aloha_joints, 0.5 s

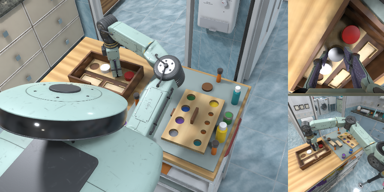R joints 10 110 -91 84 -70 91 128, 696 312 51, 0 0 -100, -81 -59 0, 46. Torso joints 619. Base. Camera -87 -342 997, 55 36 -75, 48 -88 -8
[0.176, 1.921, -1.594, 1.471, -1.221, 1.585, 2.238, 0.39, 0.619, 0.000, 0.000, 0.000]

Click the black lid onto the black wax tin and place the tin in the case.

[0.179, 1.916, -1.598, 1.478, -1.227, 1.576, 2.240, 0.47, 0.619, 0.000, 0.000, 0.000]
